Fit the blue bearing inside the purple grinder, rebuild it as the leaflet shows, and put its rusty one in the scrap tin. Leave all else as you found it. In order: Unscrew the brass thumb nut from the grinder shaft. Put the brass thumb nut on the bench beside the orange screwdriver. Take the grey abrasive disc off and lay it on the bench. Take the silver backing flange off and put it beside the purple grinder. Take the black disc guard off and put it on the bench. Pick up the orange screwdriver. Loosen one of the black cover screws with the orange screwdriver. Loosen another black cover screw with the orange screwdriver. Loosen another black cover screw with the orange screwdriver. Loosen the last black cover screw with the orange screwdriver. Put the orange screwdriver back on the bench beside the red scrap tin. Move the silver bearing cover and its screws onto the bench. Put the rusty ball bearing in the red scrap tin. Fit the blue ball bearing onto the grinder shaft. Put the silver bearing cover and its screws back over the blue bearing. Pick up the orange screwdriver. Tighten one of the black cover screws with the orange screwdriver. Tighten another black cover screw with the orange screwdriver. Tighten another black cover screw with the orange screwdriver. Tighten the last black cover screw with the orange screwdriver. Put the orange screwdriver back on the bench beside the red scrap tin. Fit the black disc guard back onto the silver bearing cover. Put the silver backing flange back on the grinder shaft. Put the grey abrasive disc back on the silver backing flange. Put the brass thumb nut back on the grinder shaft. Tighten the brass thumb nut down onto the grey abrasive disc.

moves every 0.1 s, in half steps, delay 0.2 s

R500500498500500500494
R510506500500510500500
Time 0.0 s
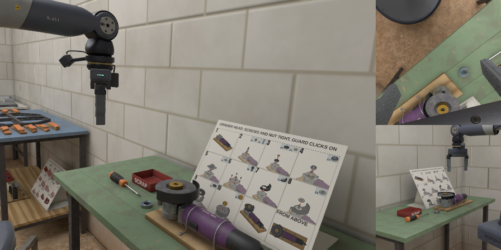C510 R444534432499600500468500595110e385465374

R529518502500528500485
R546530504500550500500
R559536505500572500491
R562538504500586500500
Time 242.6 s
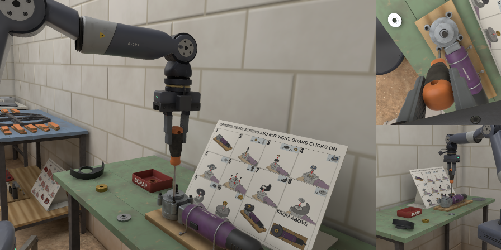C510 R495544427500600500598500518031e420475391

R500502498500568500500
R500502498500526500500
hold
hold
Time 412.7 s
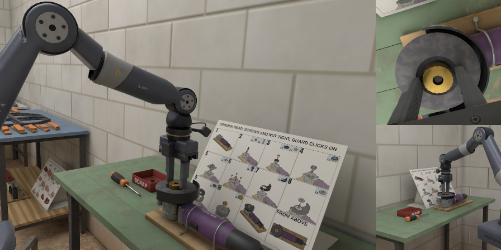C510 R496576437500600500569500427046e430482399

R498498498500436500500
R500498498500400498500
R500498498500388498500
R498498498498384500500
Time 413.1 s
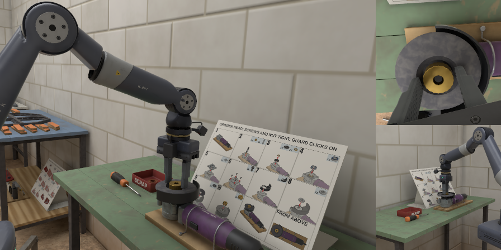C510 R496576437500600500592500461046e430482399

R498498498498386500500
R500500498500384500500
R499498496500382500500
R499498496498386500500
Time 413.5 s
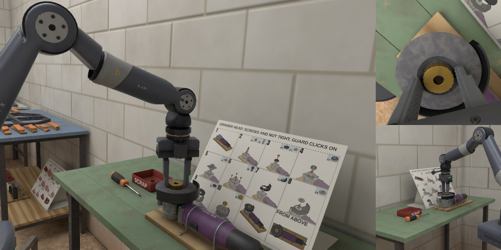C510 R496576437500600500588500547046e430482399

R498498498498384500500
R498500500500384500500
R500498498500384500500
R500498498498386500500
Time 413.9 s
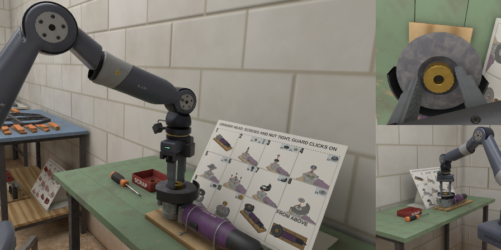C510 R496576437500600500512500599046e430482399

R500498498498384500500
R498500498500386500500
R500498498500386500500
R500498498500384500500
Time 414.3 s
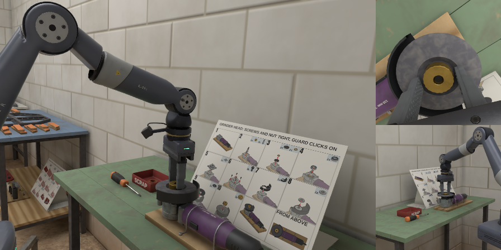C510 R496576437500600500440500580046e430482399

R498498498498386500500
R498500498498384498500
R500500498500384500500
R500498498500386500500
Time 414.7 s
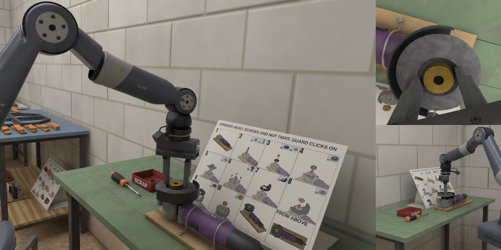C510 R496576437500600500400500505046e430482399

R500498498500388500500
R498498498500384500500
R498498498498384498500
R498498498500404498500
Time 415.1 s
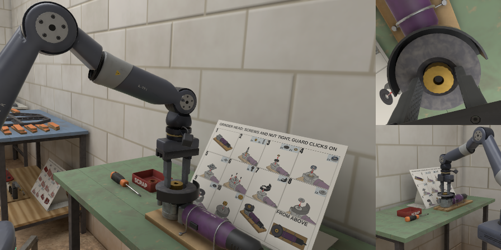C510 R496576437500600500432500427046e430482399

R500498498500448500500
R500498498500484500460
R500500498500498500460
R500500498500500500460
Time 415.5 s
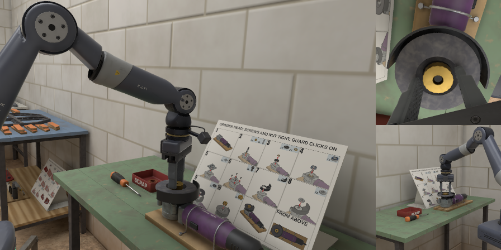C510 R496576437500600500470500405043e430482399

R500500498500500500490
R500500498500518500490
R500500498500564500490
R500500498502600500500
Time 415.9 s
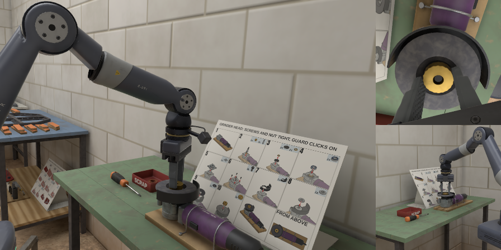C510 R496576437500600500459500409038e430482399

R500500498502614500500
R500500498502616500500
R500500498502616500500
R500500498502616500500
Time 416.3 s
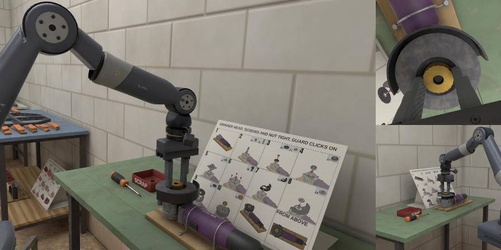C510 R496576437500600500409500459038e430482399

R500500498500614500500
R500500498500614500500
R499500496502614500500
R500500498502616500500
